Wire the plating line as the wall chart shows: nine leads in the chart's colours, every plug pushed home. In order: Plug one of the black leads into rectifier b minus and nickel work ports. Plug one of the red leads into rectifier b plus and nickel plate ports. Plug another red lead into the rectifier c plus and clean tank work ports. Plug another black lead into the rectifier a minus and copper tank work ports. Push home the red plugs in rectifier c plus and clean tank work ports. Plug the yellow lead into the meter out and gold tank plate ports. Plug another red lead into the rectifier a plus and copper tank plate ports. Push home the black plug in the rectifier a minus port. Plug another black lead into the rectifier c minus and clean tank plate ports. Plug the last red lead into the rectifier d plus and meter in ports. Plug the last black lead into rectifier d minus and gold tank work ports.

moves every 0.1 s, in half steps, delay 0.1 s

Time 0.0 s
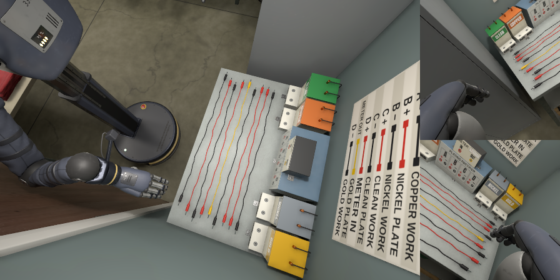C575 R441669260500600500595500470096t515488623i521606624m504606625r487607622l472604602e348660265 L474657444500600500405500530096t515512623i521394624m504394625r487393622l472396602e389651478

hold
Lm500502500
Li498500500m500519499r500511501l500502501
Li496500500m500544485r500542494l502524507
Li495500500m502555462r502563467l506554496
Lm502540457r503550448l507561468
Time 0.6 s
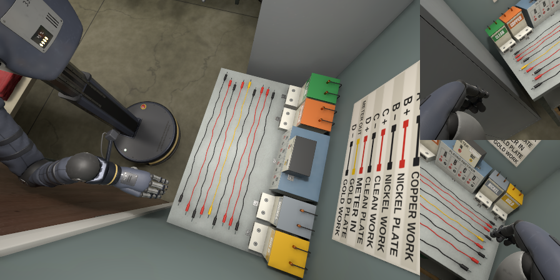C575 R441669260500600500595500470096t515488623i521606624m504606625r487607622l472604602e348660265 L474657444500600500405500530086t515512623i518395624m504429617r487424620l473411608e389651478

Li498500500m502517469l505538455
Ll501511465
Lm500501494l500500486
Lm500500496r500500495l501500495
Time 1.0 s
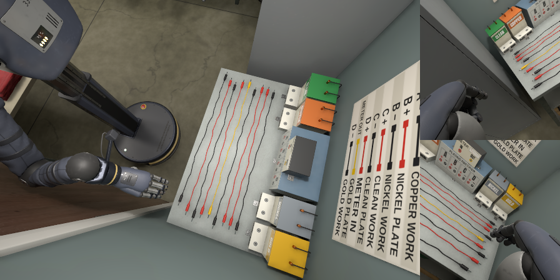C575 R441669260500600500595500470096t515488623i521606624m504606625r487607622l472604602e348660265 L474657444500600500405500530072t515512623i515395624m506457577r490460571l478462563e389651478

Rm500498500 Ll501499497
Ri498500500m500481499r500489501l500498501 Lr500500498l501500498
Ri496500500m500456485r500458494l502476507 Lr500500499l500499499
Ri495500500m502445462r502437467l506446496
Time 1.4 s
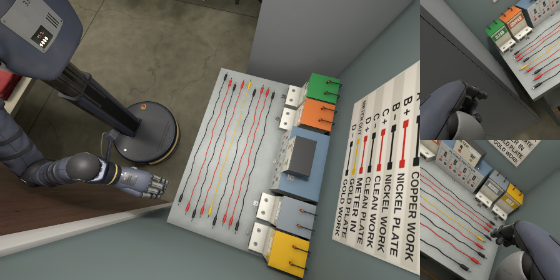C575 R441669260500600500595500470096t515488623i520606624m504593625r487599622l472602603e348660265 L474657444500600500405500530072t515512623i515394624m506456575r490460567l479462560e389651478

Rm502460456r503450448l507439468
Ri498500500l505462455
Rl501489465
Rm500499494l500500486
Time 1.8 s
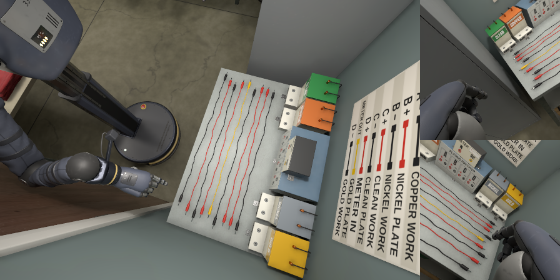C575 R441669260500600500595500470072t515488623i516605624m506544579r490540571l479538566e348660265 L474657444500600500405500530072t515512623i515394624m506456575r490460566l479461560e389651478

Rm500500495r500501495l501500495 Lt500499500i500501500
Rl501501497 L501500498501500498500t500491502i500509502
Rl500501497 L501502494502502496500t500488501i500512501
Rl500501499 L501506487505506493500t500485501i500515501
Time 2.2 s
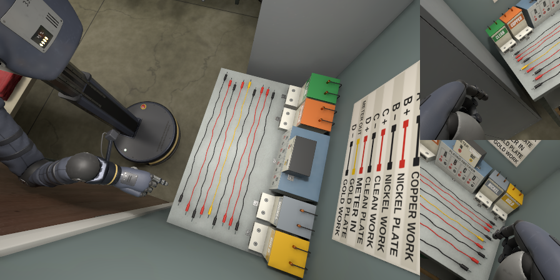C575 R441669260500600500595500470072t515488623i515605624m506544574r490540567l479539560e348660265 L474657444501600501405501531060t515505625i515403625m506456575r490460566l479461560e389652478

L504510480507508488500t500489500i500512500
L506516472510512482500t500489500i500512500
L507520464512516477500t500488500i500512500
L509522460514516473500t500489500i500512500
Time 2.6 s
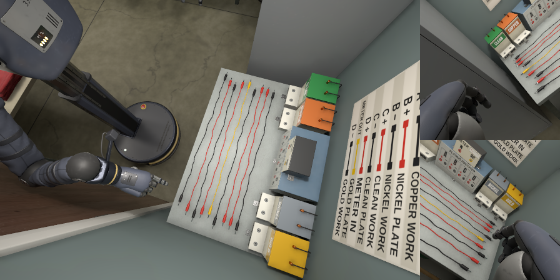C575 R441669260500600500595500470072t515488623i515605624m506544574r490540566l479539560e348660265 L476661438514599507409510539037t515490625i515419625m506456575r490460566l479461560e386654476

L509522460514516473500t500490500i500512500
L508522458516518474500t500491500i500512500
L508522458516518472500t500491500i500505500
L505514454518516473500t500497500
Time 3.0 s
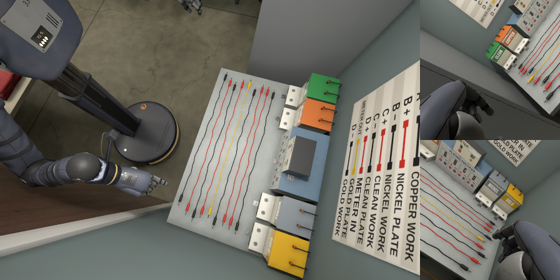C575 R441669260500600500595500470072t515488623i515605624m506544574r490540566l479539560e348660265 L479665429535592516418522553018t515478625i516433626m506456575r490460566l479461560e380657472

L503502449519514476500t501487497i502516496m500500498r500499498l500500498
L498486440523512477500t500496500i500503500m500500499r500499500l500500499
L494470434527508479500t501487497i501511497m500500499r500500499
L493458431529506480500t502475491i503520491m500500497r500500497l500499498
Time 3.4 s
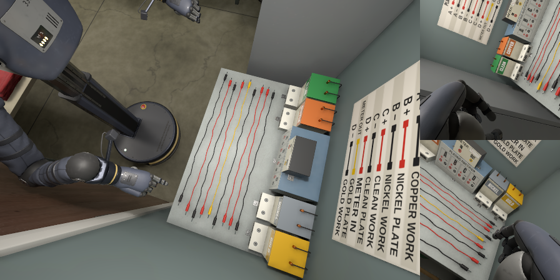C575 R441669260500600500595500470072t515488623i515605624m506544574r490540566l479539560e348660265 L479662417551581527427525564005t516469624i516440624m506456573r490460566l479461559e381662465

L493450427530506482500t499503501i498494501m500500501r500500501l500500501
L499448423531508485500i498487504e576526437
L510448422529510489500e590520430
L523450423529514493500e603506429
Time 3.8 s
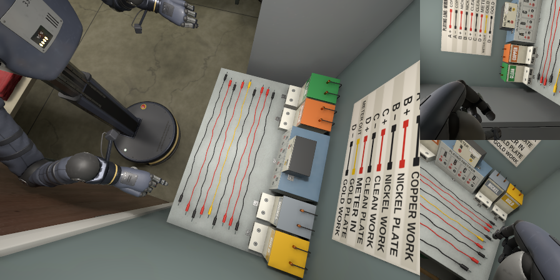C575 R441669260500600500595500470072t515488623i515605624m506544574r490540566l479539560e348660265 L479652403561568539433519572007t515469624i516438625m506456574r490460566l479461560e392666456

L534452423528518497500
L538458429523518501500
L535466441518516504500
L525474458513512501500
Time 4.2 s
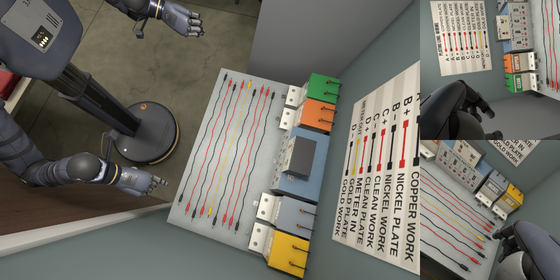C575 R441669260500600500595500470072t515488623i515605624m506544574r490540566l479539560e348660265 L487641386568559544443503582011t515472625i516436625m506456574r490460566l479461560e418664438

L514484473508508501500
L506492487
L502496496500502500500
hold
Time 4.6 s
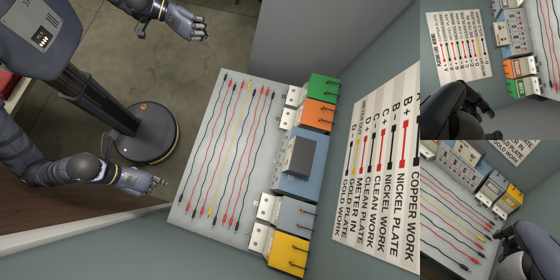C575 R441669260500600500595500470072t515488623i515605624m506544574r490540566l479539560e348660265 L489639382569557544446500584011t515472625i516436625m506456574r490460566l479461560e423663435

hold
B500500501
B500500506
B500500514
B500500525
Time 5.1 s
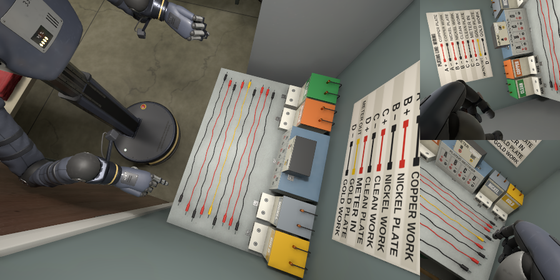C575 R442669260500600500595500470072t515488623i515605624m506544574r490540566l479539560e348660265 L489639383569557544446500584011t515472625i516436625m506456574r490460566l479461560e422663436

B500500535
R503498503 L502502505 B500500544
B500500552
R501500503 B500500559
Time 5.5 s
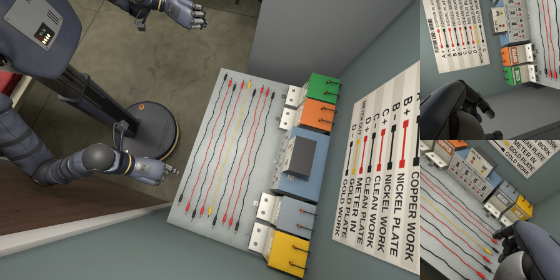C575 R454669272500600500598500482072t515488623i515605624m506544574r490540566l479539560e363660266 L487639400563557552437500577011t515472625i516436625m506456574r490460566l479461560e412663445

L499498502 B500500565
B500500571
B500500575
L499500502500498500500 B500500578
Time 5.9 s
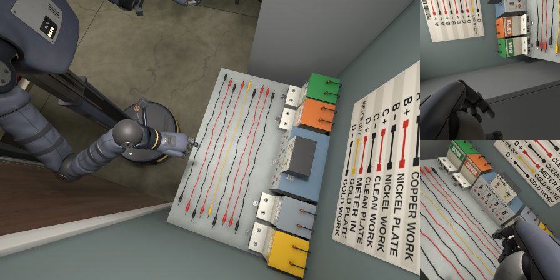C575 R472669296500600500600500502072t515488623i515605624m506544574r490540566l479539560e385660272 L479639428552557564422500563011t515472625i516436625m506456574r490460566l479461560e396663457

B500500580
R499500502 B500500581
L498500499 B500500581
B500500579
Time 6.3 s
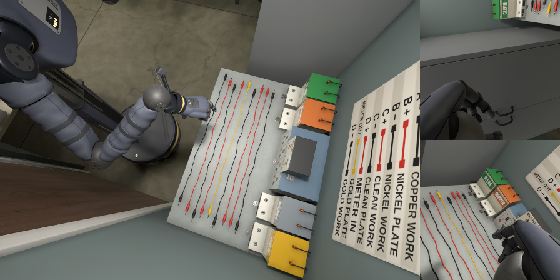C575 R487670328500600500597500526072t515488623i515606624m506544574r490540566l479539560e408660284 L461639458534557574409500542011t515472625i516436625m506456574r490460566l479461560e374663466

B500500576
B500500572
B500500566
B500500560
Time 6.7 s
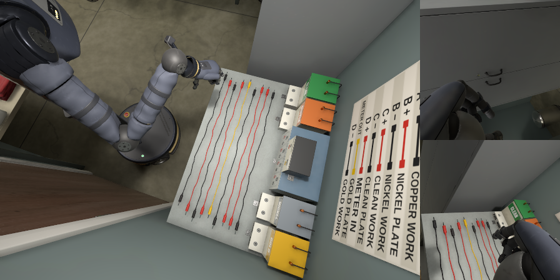C575 R493669361500600500588500547072t515488623i515606624m506544574r490540566l479539560e426660299 L439639481516557580402500520011t515472625i516436625m506456574r490460566l479461560e352663469

B500500553
R501498498 L501500498 B500500545
B500500535
R500500496 B500500526
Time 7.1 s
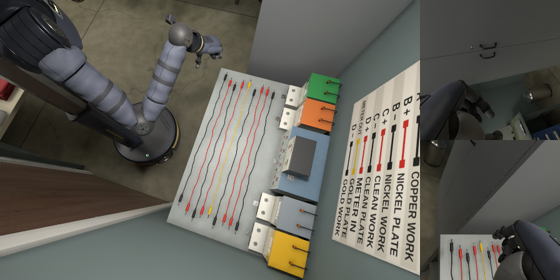C575 R493669381500600500581500559072t515488623i515606624m506544574r490540566l479539560e434660309 L423639492505557582400500506011t515472625i516436625m506456574r490460566l479461560e341663469

B500500517
R500500496 L503498497500502500500
B501500498
B504500489
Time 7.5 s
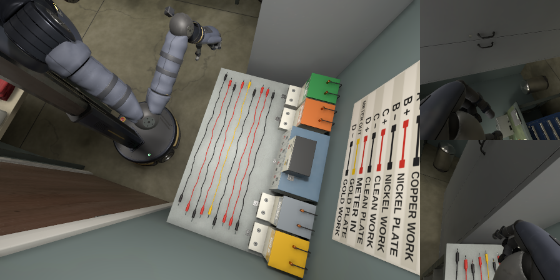C575 R492669388500600500577500563072t515488623i515606624m506544574r490540566l479539560e437660313 L417639496501558582400500502011t515472625i516436625m506456574r490460566l479461560e336663469

B508500479
B511500470
R504502500 L504502500 B514500463
B517499455
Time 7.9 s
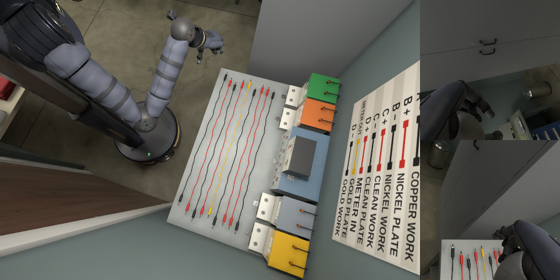C575 R496669381500600500582500558072t515488623i515606624m506544574r490540566l479539560e436660309 L428639493507557582400500508011t515472625i516436625m506456574r490460566l479461560e348663472

B520499448
L503500499 B522499442
R501500498 B524499437
L503500499 B526498431
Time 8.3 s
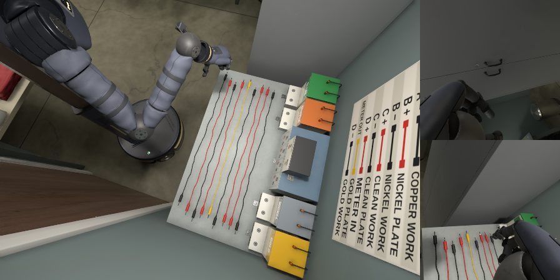C575 R503669362500600500590500544072t515488623i515606624m506544574r490540566l479539560e431660300 L454639484520557579403500524011t515472625i516436625m506456574r490460566l479461560e373663476

B528498427
R502502496 B529498424
B530498421
B531497418
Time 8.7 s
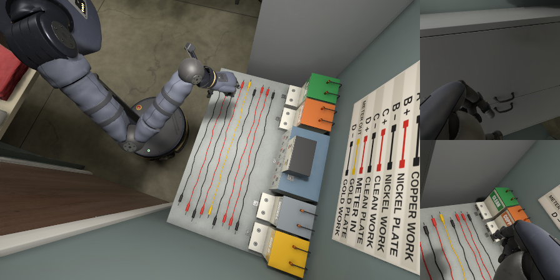C575 R507669334500600500597500523072t515488623i515606624m506544574r490540566l479539560e423660289 L487639464537558573411500545011t515472625i516436625m506456574r490460566l479461560e407663474

R498500499 B532497418
B531497419
B531497421
B530497422
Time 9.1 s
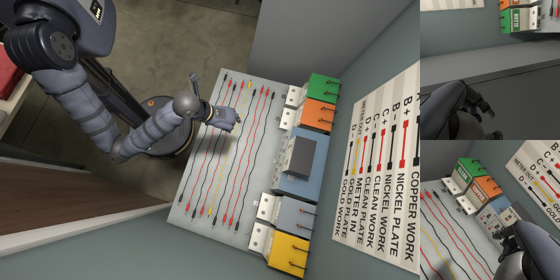C575 R504669302500600500600500497072t515488623i515606624m506544574r490540566l479539560e411660281 L517639433554558561425500566011t515472625i516436625m506456574r490460566l479461560e442663464

B529498425
B528498428
B527498431
B525498436
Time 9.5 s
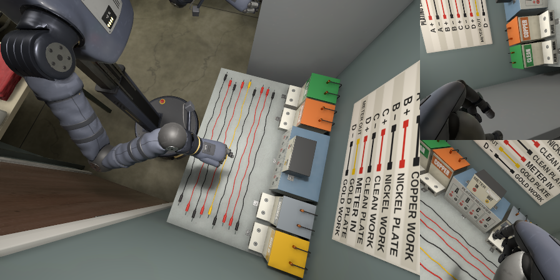C575 R495669276500600500597500475072t515488623i515606624m506544574r490540566l479539560e400660276 L537639400567558547442500582011t515472625i516436625m506456574r490460566l479461560e471663447

B522498443
R499498502 B519498449
B516499456
L497498503 B514499464
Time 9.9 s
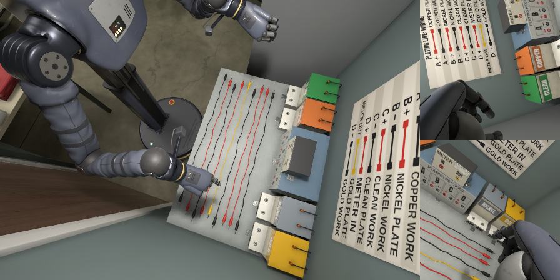C575 R485670259500600500592500460072t515488623i515606624m506544574r490540566l479539560e393660274 L547639375573558537455500589011t515472625i516436625m506456574r490460566l479461560e485663435

B511499471
R502500501 B508499479
L501500503 B504499487
R501498503 L499500506
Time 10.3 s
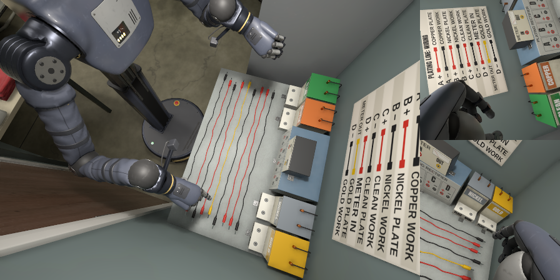C575 R479670249500600500588500452072t515488623i515606624m506544574r490540566l479539560e388660273 L550639360576557530464500593011t515472625i516436625m506456574r490460566l479461560e495663425

L498498505
R498498504
hold
hold
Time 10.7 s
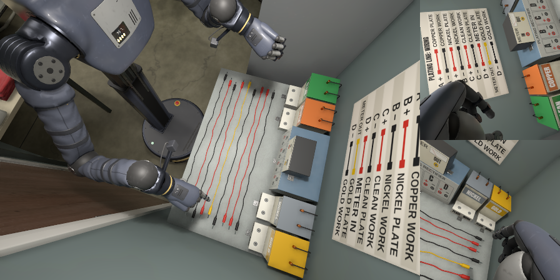C575 R478669250500600500587500452072t515488623i515606624m506544574r490540566l479539560e388660273 L550639360577557529464500593011t515472625i516436625m506456574r490460566l479461560e495663425

hold
hold
L499500502
hold
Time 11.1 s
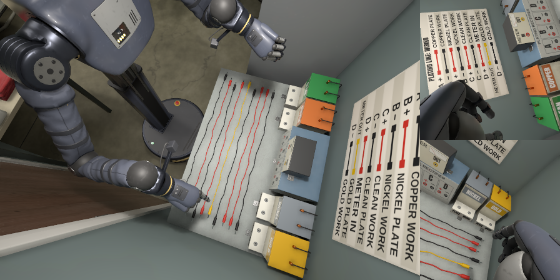C575 R478669249500600500587500451072t515488623i515606624m506544574r490540566l479539560e388660273 L550639360577557529464500593011t515472625i516436625m506456574r490460566l479461560e495663425

hold
B500500500
R500506500e500506500 L500506500e500506500
R500516500e500516500 L500516500e500516500
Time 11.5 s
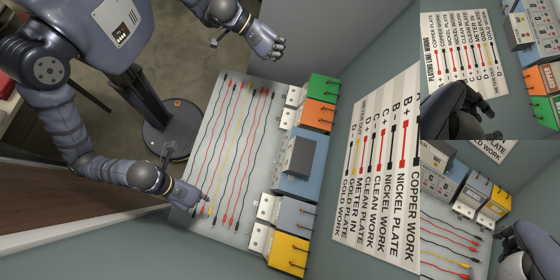C575 R478669249500600500587500451072t515488623i515606624m506544574r490540566l479539560e388660273 L550639360577557529464500593011t515472625i516436625m506456574r490460566l479461560e495663425

R500526500e500526500 L500526500e500526500
R500534500e500534500 L500534500e500534500
R500542500e499540502 L500542500e499540502
R500550500e497544503 L500550500e496544505
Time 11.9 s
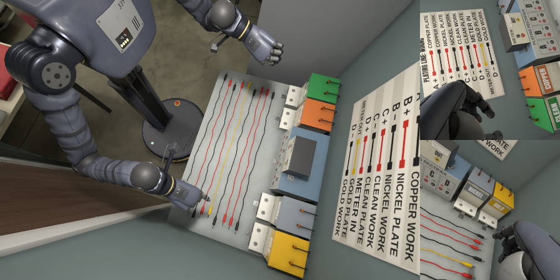C575 R478677249500600500587500451072t515488623i515606624m506544574r490540566l479539560e387667274 L550647360577557529464500593011t515472625i516436625m506456574r490460566l479461560e494670425

R500548500e497544503 L500548500e496544505
R499546502e499542502 L500546500e497542503
R500542500e499540502 L500542500e499542502
R500538500e501540498 L500538500e501540498
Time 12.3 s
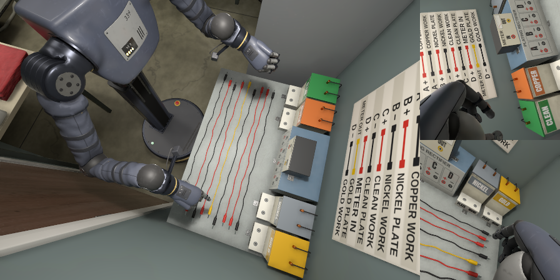C575 R478688250500600500587500451072t515488623i515606624m506544574r490540566l479539560e387677274 L550657360577557529464500593011t515472625i516436625m506456574r490460566l479461560e493680426

R500538500e501540498 L500538500e501540498
R500540500e500542500 L500540500e500542500
R500540500e500542500 L499540502e500542500
R500540500e500542500 L499540502e500542500
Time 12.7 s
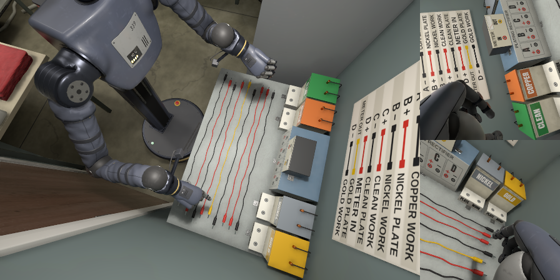C575 R478697249500600500587500451072t515488623i515606624m506544574r490540566l479539560e387686274 L550666360577557529464500593011t515472625i516436625m506456574r490460566l479461560e494689426

R500538500e501540498 L500540500e501540498
R500540500e500540500 L500542500e500540500
R500540500e500540500 L500540500e500540500
R500542500e500540500 L500540500e500540500
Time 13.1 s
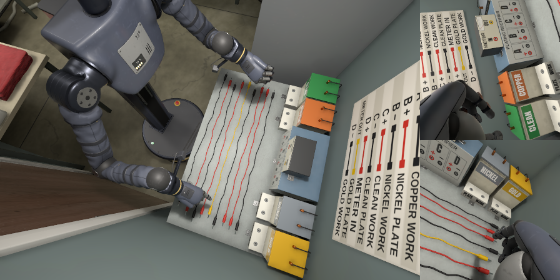C575 R478704249500600500587500451072t515488623i515606624m506544574r490540566l479539560e387692274 L550674360576557529464500593011t515472625i516436625m506456574r490460566l479461560e494695426

R500538500e500540500 L500538500e503540499
R499538502e500540500 L500538500e503540499
R500540500e500542500 L500540500e500540500
R500542500e500540500 L500540500e500542500
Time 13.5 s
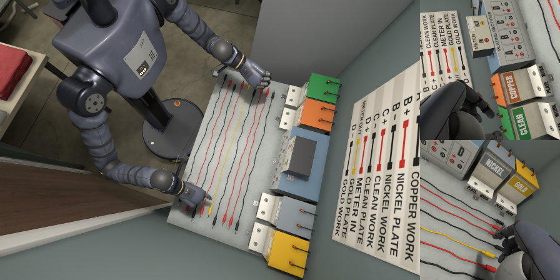C575 R478714250500600500587500451072t515488623i515606624m506544574r490540566l479539560e387703274 L550684360577557529465500593011t515472625i516436625m506456574r490460566l479461560e494706426

R500540500e500540500 L500540500e500542500
R500540500e500540500 L500540500e500540500
R500538500e500540500 L500540500e500540500
R500538500e500540500 L499540502e500540500
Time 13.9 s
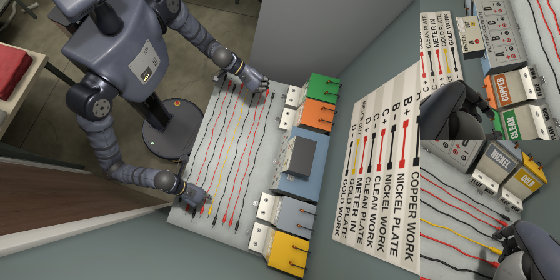C575 R478723249500600500587500451072t515488623i515606624m506544574r490540566l479539560e387712274 L550692360577557529464500593011t515472625i516436625m506456574r490460566l479461560e494715426

R500534500e502540496 L499534502e503540497
R500526500e504536495 L500526500e508536492
R500516500e503524497 L501516498e505522493
L500506500e501508498
